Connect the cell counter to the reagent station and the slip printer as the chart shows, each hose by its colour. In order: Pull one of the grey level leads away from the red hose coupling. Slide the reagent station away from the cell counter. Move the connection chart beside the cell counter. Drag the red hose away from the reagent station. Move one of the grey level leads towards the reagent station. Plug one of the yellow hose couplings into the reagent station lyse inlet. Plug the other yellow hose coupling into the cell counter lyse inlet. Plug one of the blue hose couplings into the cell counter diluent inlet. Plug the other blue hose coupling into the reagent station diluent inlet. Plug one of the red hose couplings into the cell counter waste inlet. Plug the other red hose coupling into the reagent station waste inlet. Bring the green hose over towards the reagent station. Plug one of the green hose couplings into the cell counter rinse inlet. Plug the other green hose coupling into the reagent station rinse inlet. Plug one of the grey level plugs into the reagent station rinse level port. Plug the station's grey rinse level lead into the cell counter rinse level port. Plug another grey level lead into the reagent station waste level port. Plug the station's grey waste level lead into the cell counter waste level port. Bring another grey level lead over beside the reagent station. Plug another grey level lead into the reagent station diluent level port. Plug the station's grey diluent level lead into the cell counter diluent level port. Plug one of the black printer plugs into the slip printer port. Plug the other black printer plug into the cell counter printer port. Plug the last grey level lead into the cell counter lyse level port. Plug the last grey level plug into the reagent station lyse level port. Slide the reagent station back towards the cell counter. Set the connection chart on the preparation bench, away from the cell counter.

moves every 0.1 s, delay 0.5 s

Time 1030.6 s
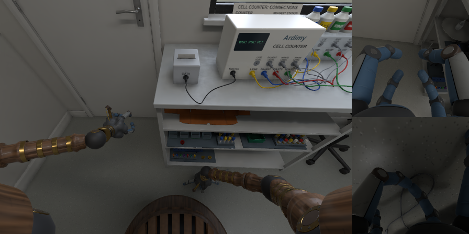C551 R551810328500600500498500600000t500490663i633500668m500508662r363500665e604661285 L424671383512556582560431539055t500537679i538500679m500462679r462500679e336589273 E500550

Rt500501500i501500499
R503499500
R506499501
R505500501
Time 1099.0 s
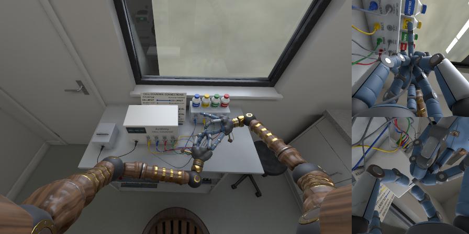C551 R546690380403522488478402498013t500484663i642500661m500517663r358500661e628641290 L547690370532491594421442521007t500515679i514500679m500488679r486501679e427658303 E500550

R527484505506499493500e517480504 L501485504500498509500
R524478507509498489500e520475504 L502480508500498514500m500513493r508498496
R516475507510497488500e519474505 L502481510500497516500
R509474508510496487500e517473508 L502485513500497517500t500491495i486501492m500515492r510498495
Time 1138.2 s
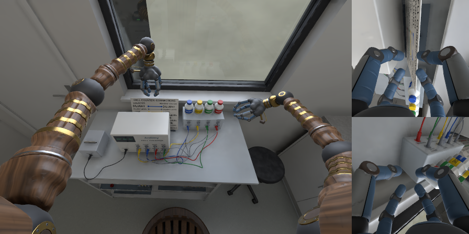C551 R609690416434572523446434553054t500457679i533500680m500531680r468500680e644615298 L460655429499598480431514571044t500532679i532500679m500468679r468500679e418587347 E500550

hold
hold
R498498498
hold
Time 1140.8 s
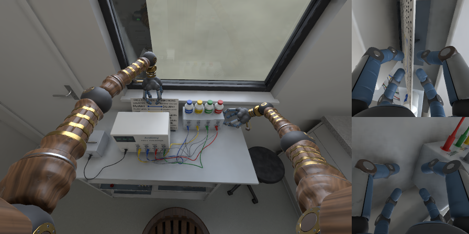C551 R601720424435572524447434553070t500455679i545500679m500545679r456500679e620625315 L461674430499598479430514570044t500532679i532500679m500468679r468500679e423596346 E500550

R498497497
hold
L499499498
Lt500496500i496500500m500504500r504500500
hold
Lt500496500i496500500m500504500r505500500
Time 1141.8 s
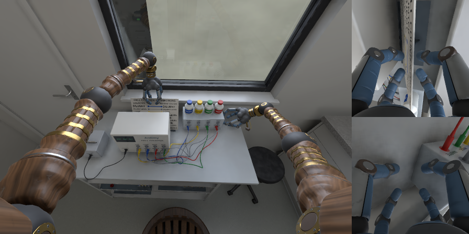C551 R601720424435572524447434553070t500455679i545500679m500545679r456500679e621625315 L460674429499598479430514570039t500529679i529500679m500471679r470500679e422596346 E500550

Lt500496500i495500500m500505500r505500500
Lt500496500i495500500m500505500r505500500
Lt500496500i495500500m500505500r505500500
Lt500496500i495500500m500505500r505500500
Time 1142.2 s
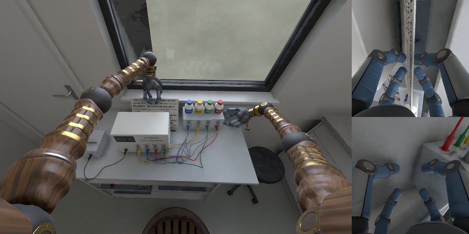C551 R601720424435572524447434553070t500455679i545500679m500545679r456500679e621625315 L460674429499598479430514570029t500525679i525500679m500475679r476500679e422596346 E500550

Lt500496500i495500500m500505500r506500500
Lt500496501i494500500m500506500r506500500
Lt500496501i494500500m500506500r506500500
Lt500495500i494500500m500506500r501500499
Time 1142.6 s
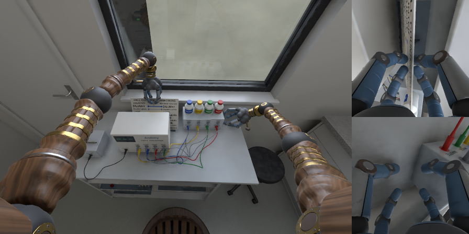C551 R601720424435572524447434553070t500455679i545500679m500545679r456500679e621625315 L460674429499598479430514570020t500520679i520500679m500480679r480500679e422596346 E500550

Lt500494496i492500495m499509495r510500494
Lt500484489i476501483m499524483r526499483
Lt500474481i463501470m499537469r538499471
L499494498501500499500t500472480i461501468m499540467r540498468
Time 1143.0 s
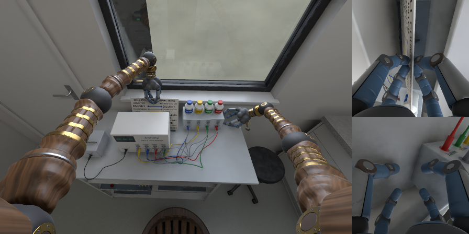C551 R601720424435572524447434553070t500455679i545500679m500545679r456500679e621625315 L460674429499598479430514570010t500515680i514500680m500486680r486500680e422596346 E500550

L499486497504500499500m499538468r538497469
L499481495506499500500e481495498
L498480493506499500500t500474481e480496497
Re492494511 L498480492506500499500r537497470e482499496
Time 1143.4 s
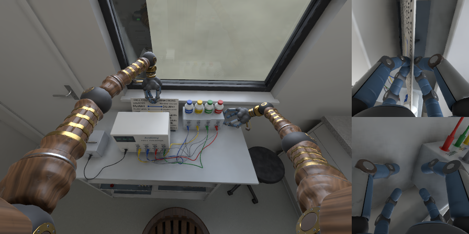C551 R601720424435572524447434553070t500455679i545500679m500545679r456500679e621625315 L460674429499598479430514570005t500513678i511500678m501489679r489502678e422596346 E500550

L499480491506500499500e483501495
L499480491505500499500e486499496
L499482491505500500500e488498497
L499486493504500500500
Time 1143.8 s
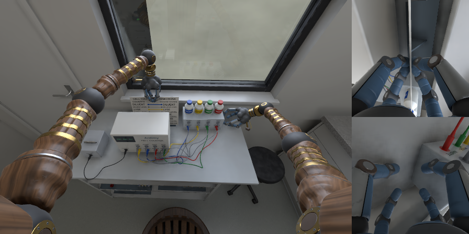C551 R601720423435572524447434553070t500455679i545500679m500545679r456500679e621625314 L460668428500599486430509570002t500511677i510499678m501489678r490502677e413596343 E500550

Lt500475482i462502468m499538468r537496470
L499497498
hold
hold
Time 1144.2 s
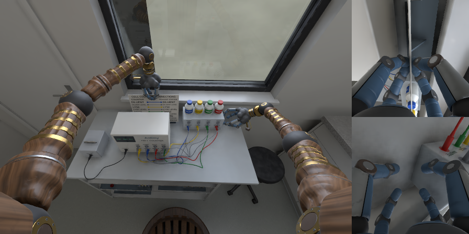C551 R601720423435572524447434553070t500455679i545500679m500545679r456500679e621624315 L461661425500600495430503571002t500511677i510499678m501489678r490502678e403596340 E500550

L498489488
L498478478r537495471
L498468478
L498463483e493484502
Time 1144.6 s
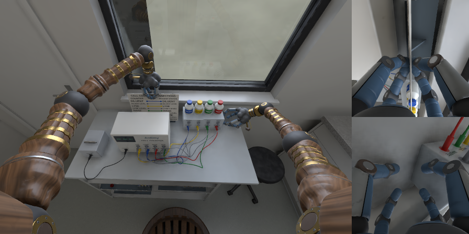C551 R601720424435572524447434553070t500455679i545500679m500545679r456500679e621624315 L461659425500600496430503571002t500511677i510499678m501489678r490502678e402596340 E500550

L498459490e494470505
L499458495e496464506
L499456498i462503468r536494471e498460506
L498457498500500500500e499461505
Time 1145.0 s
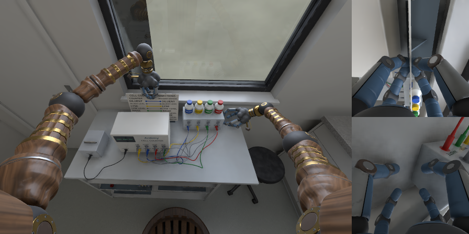C551 R601720423435572524447434553070t500455679i545500679m500545679r456500679e621624315 L460652418500600497430502571002t500511677i510499678m501489678r490501678e396596338 E500550

L497456498501500500500e499463503
L496457497501500499500e498464501
L493458495503501499500e494467497
L489460494505501500500e489475494
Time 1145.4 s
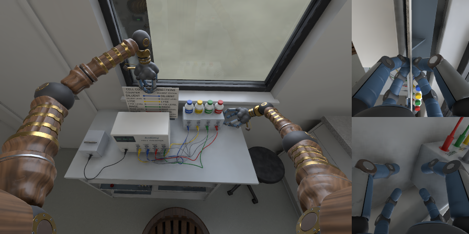C551 R601720424435572524447434553070t500455679i545500679m500545679r456500679e621624315 L460635416500600497430502571002t500511677i510499678m501489678r490501678e392582339 E500550

L482463492507500500500r536493471
L475467490507500499500
L468475489508500499500
L463482488508500500500
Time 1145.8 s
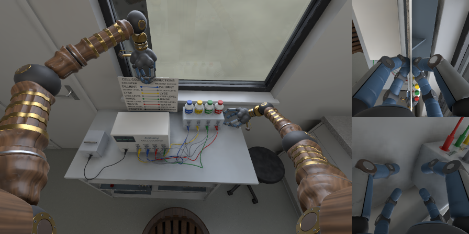C551 R601720424435572524447434553070t500455679i545500679m500545679r456500679e621624315 L459617415500600500430500572002t500511677i510499678m501489678r490501678e389566338 E500550

L461488488508500500500e468500476
Re493500507 L461491488508500500500e467501474
L461493488506500500500i462504468m499539467r536492471e471504475
L461495490504500499500e475505477
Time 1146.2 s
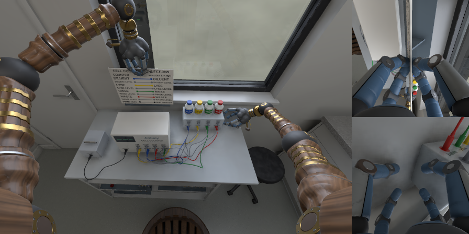C551 R601720424435572524447434553070t500455679i545500679m500545679r456500679e621624315 L449604412500599511430492571002t500511677i510499678m501489678r490501678e377561331 E500550

Re492499507 L461498491504500499500e477507477
L464498491504500500500e479506477
L472498492503500500500
L481497494502500500500
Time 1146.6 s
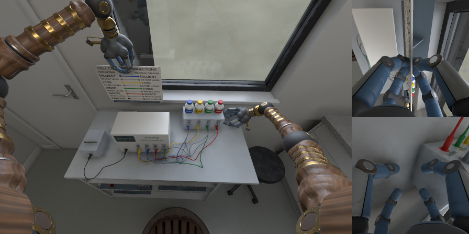C551 R601720424435572524447434553070t500455679i545500679m500545679r456500679e621624315 L432600408500598522430485570002t500511677i510499678m501489678r490501678e363561320 E500550

L490498496t501475482i461504467r536491471
hold
hold
hold
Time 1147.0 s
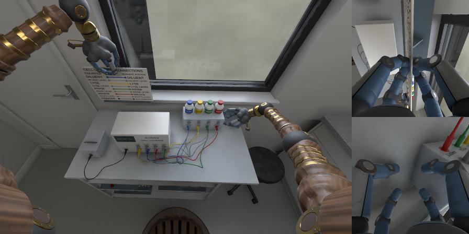C551 R601719424435572524446434553070t500455679i545500679m500545679r456500679e622624315 L417599405501596526430482569002t500511677i511499678m501489678r490501678e353563309 E500550

hold
L500497498502500500500
R497498497 Lt501475482i461505467r536490471
R492499498
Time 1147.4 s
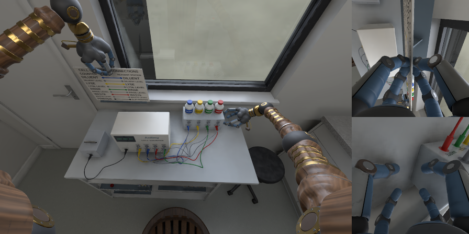C551 R601720424435572524447434553070t500455679i545500679m500545679r456500679e621624315 L415600404501596527430482569002t500511677i510499678m501489678r490501678e352564307 E500550

R488499498
R485499498
R482499497
R474499498499501501500i502503501m502502501
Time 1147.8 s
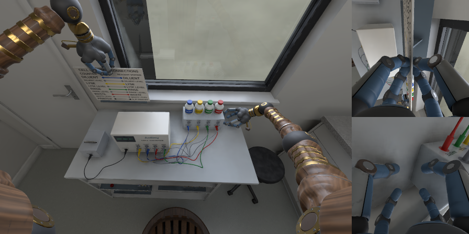C551 R601720424435572524447434553070t500455679i545500679m500545679r456500679e622624315 L415599404501596527430481569002t500511677i510499678m501489678r490501678e352564307 E500550

R465501499498502501500i507508502m507507502 Lt501476482m498539466r535489472
R457502501497502501500i516516504m514513504e491503504
R449504502497503500500i526518506m519522505
R441504504497503499500i526518507m518526506
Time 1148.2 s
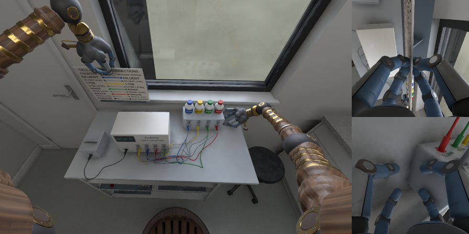C551 R596719424435572524447434553066t500455679i541496677m496541678r456500679e623626312 L415599404501596527430481569002t500511677i511499678m501489678r490501678e351564307 E500550

R435505504497502499500i527518507m518526506
R433504505498502498500
R440503504
R449502502i516518505m513519506e489502508
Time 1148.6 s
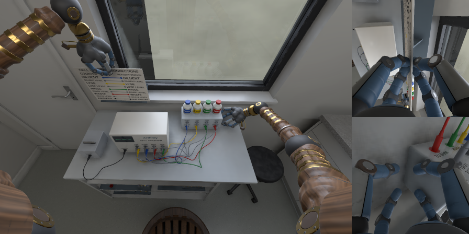C551 R589719424433571524450434557060t500455679i533487675m491535675r456500679e621626312 L414599405500596527430481569002t500511677i510499678m501489678r490501678e349564308 E500550

R459502500i524518506m518525506e490500508
R467501499i527518506m518526506
Ri527518506 Lt501476483i461506466m498540466r535488472
R472501499m518526506
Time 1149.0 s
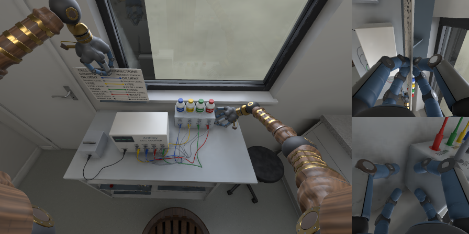C551 R575719426433571524452435559059t500455679i536488676m493534675r456500679e620629312 L413600405501596527430481569002t500511677i510499678m501489678r490501678e349564306 E500550

Ri526518506m519526506
hold
hold
hold
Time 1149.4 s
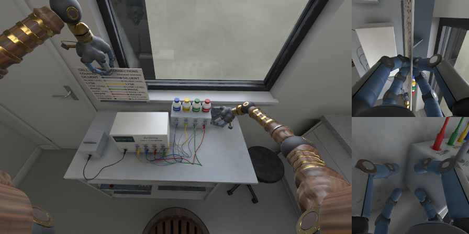C551 R571720426433571524452435559060t500455679i537488676m495535675r456500679e619629312 L414599404501596527430481569002t500511677i510499678m501489678r490501678e349564307 E500550

hold
hold
Lt501476483i461507466r535487472
hold
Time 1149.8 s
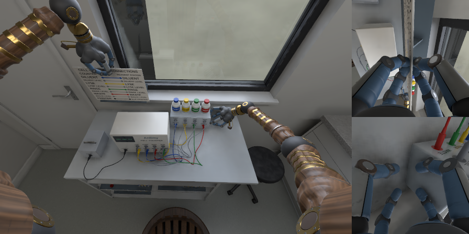C551 R571720426434571524452436559061t500455679i539489677m496536676r456500679e620629312 L414599404501596527430481569002t500511677i510499678m501489678r490501678e350564307 E500550

hold
Lt501476483m498540465r535486472
Lt501476483
Lt501476483
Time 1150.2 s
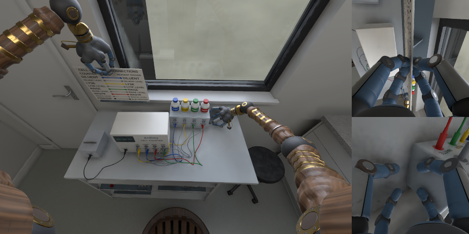C551 R570720426435572524452436560062t500455679i541491677m498537676r456500679e620629312 L414599404501596527430481569002t500511677i510499678m501489678r490501678e350564307 E500550

Ri503514501m500511504 Lt501476483
Ri503519501m499517505 Lt501476483
Ri504519501m498520505 Lt501476483
Ri510519503m502523505 Lt501476483m497540465
